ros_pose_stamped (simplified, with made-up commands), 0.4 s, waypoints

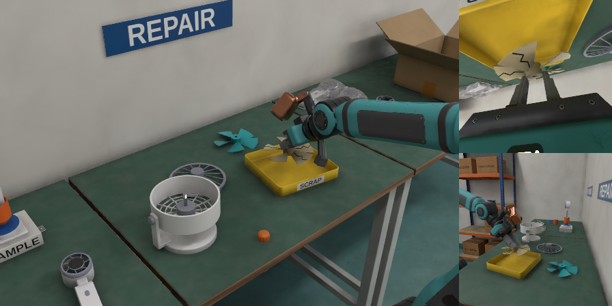R 545 -33 899, 72 -4 -69, 7 100 0, 30. Camera -306 732 1559, 71 -47 -52, -56 -83 0
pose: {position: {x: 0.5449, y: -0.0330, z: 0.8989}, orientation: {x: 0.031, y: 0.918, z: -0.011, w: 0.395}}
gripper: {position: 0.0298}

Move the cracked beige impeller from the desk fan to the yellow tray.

pose: {position: {x: 0.5471, y: -0.0464, z: 0.8366}, orientation: {x: 0.041, y: 0.918, z: -0.018, w: 0.394}}
gripper: {position: 0.0004}
